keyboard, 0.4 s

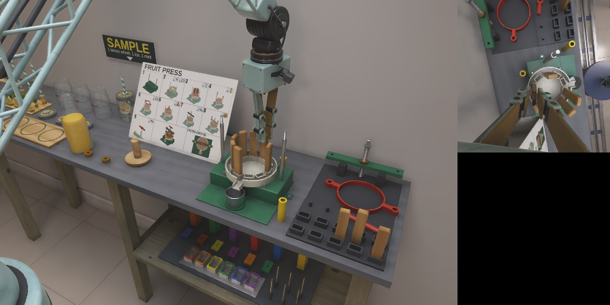R 101 571 951, 1 100 0, -72 1 -69, 20. Camera 737, -1 56 83, 100 2 0

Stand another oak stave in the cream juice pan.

> d2 r34 s3
